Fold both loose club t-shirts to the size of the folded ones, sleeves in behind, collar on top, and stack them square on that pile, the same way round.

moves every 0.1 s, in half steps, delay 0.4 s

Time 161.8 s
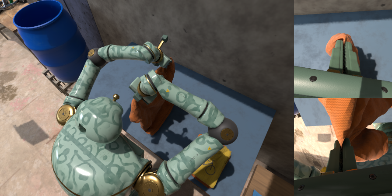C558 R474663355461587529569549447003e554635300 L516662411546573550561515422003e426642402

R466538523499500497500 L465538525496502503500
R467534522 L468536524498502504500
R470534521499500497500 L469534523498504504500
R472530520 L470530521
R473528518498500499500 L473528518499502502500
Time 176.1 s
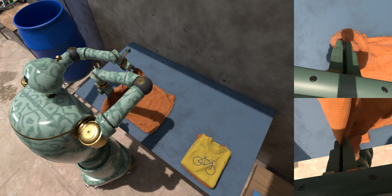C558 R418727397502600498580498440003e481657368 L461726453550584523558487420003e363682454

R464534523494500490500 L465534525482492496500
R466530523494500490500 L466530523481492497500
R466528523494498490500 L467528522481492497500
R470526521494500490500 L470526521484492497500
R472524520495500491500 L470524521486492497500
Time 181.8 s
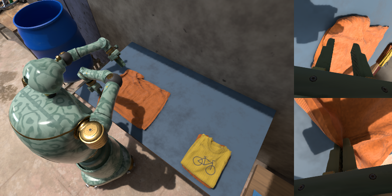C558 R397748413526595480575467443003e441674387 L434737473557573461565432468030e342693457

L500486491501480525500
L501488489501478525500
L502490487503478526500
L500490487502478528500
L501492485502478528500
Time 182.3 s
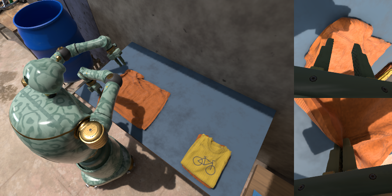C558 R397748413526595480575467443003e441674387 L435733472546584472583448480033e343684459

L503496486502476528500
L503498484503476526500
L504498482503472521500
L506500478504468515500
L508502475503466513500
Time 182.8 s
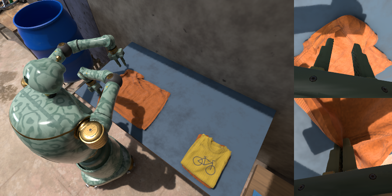C558 R397748413526595480575467443003e441674387 L435731469528594482596471499033e349676460

L511504474503466513500
L512504470503468513500e527478491
L511504470504468511500
L510506467504468511500
L510508465503470513500
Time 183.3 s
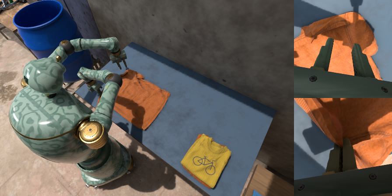C558 R397748413526595480575467443003e441674387 L437732463515599491595488529033e358670458

L512508466503472513500
L510510465504472511500
L508512466505472509500
L507512468503474508500
L505520467500476504500
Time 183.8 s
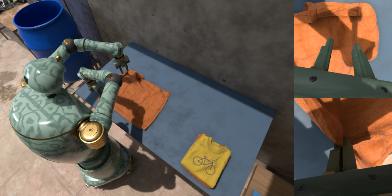C558 R397748413526595480575467443003e441674387 L440734455507600497585496553033e364666455

L504530469499476502500
L504538469500478500500
L502536472500482500500
L500522482500490500500
L501506494
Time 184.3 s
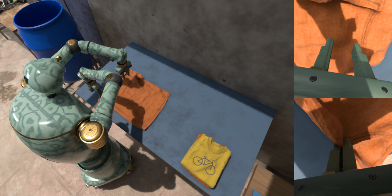C558 R397748413526595480575467443003e441674387 L442739446500600500569500572033e372664451

hold
hold
L494512504
L486524511
L480524514500498500500
L476518517
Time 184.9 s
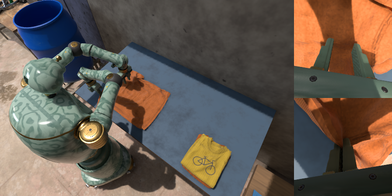C558 R397748413526595480575467443003e441674387 L442745441500600500561500580033e374667450

L472510520e476498513
L468504524e471492515
L463500526
L459500529
L456500530
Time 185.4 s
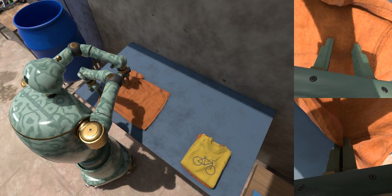C558 R397748413526595480575467443003e441674387 L438750445500600500560500580033e371670452

L455500532
L455500533
L450500533
L453498533
L457496532500500500504
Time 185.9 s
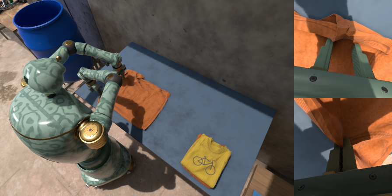C558 R397748413526595480575467443003e441674387 L428751452500600500560500580033e361669456

L464488532
L473476531500500500503
L484462528
L495454524502500501503
L506454519
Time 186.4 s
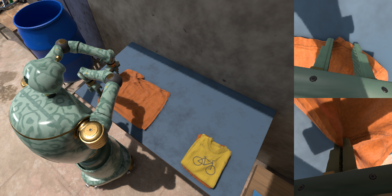C558 R397748413526595480575467443003e441674387 L416750461500600500560500580036e349669460

L515458514500500500500e513474497
L522462511
L526466506500500500504
L532466502
L535468502
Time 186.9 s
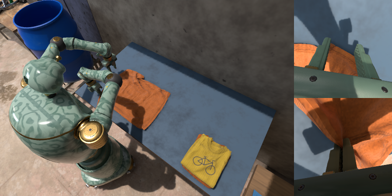C558 R397748413526595480575467443003e441674387 L413741469500600500560500580042e344664461

L537470498
L540474495
L542476492
L540480491500500500503
L525488494
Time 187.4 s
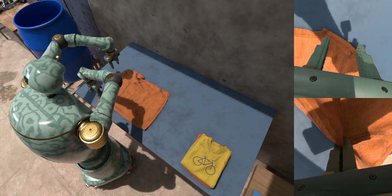C558 R397748413526595480575467443003e441674387 L420732471500600500560500580046e351660459

hold
hold
hold
hold
hold
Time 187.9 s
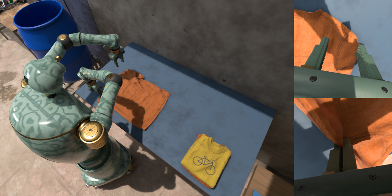C558 R397748413526595480575467443003e441674387 L430726469500600500560500580049e361658456

hold
R497498501500500500515
R495496502500500500531e498508499
R495492502e498512499
R496486503501500498506e498508499
R496472503
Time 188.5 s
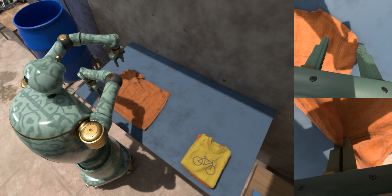C558 R397748413526595480575467443008e441674387 L430726469500600500560500580049e361658456

R497456501500500500505
R502442496
R508438493
R507460495
R504486497
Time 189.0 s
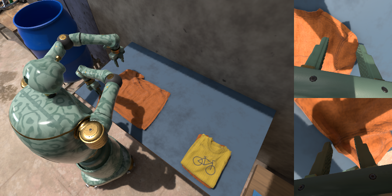C558 R396743414526594480575467443045e441674387 L430726469500600500560500580049e361658456

hold
hold
R525490494503492504500 L504498500
R554480489503484508500 L511498501
R573476487502480510500 L515500501
R577476489502476510500 L515500501
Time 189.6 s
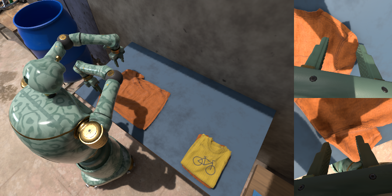C558 R397734413526595480575467443045e443667387 L430726469500600500560500580049e361658456

R579476490504474511500 L514500503
R583476490503474513500 L515500501
R588478490503474513500e590488444 L518502500
R591480491503472513500 L518502500
R594482490505470513500 L515502501
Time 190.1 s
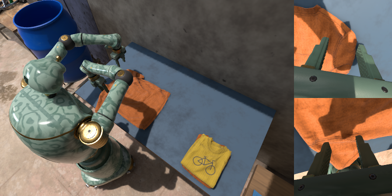C558 R411729411522597486585474454045e460662382 L433726470500600500560500580049e364659455

R590484493504470515500 L516504499
R591488496504470515500 L516504499
R592490498505468513500 L516504499
R589494499503466513500 L514506498
R587498500502466510500 L513506497
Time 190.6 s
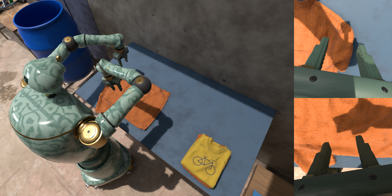C558 R435723408512599495597487478045e484658365 L438727470500600500560500580049e369660453

R588502503502464505500 L512506499
R589504506502464501500 L513506497
R588508507500464500500 L513508497
R583512507500464500500 L513508497
R582516509501464498500 L513510497
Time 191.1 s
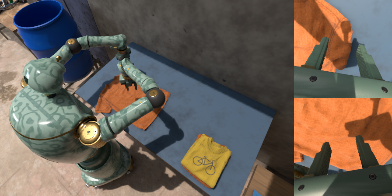C558 R460721408500600500600500508045e498658347 L442729470500600500560500580049e373662450

R580518510501464498500 L511510496
R576520513500466500500 L511512496
R571522515500468500500 L511512496
R566526515501468498500 L508512497
R561526517501470498500 L508510497
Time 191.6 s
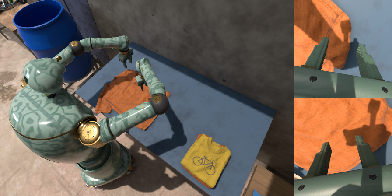C558 R484724409500600500591500541045e501658340 L446731470500600500560500580049e378665448

R555526516501472498500 L506510496
R550526516501474498500 L506510496
R546526516500476500500 L505510498
R539522515500480500500 L504508497
R522514509501486498500 L502504496
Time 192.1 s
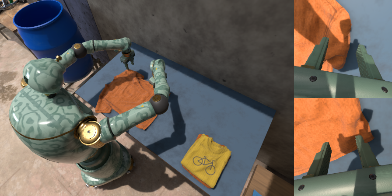C558 R504731413500600500575500566045e500661342 L448735469500600500560500580049e381668445

hold
hold
hold
hold
hold
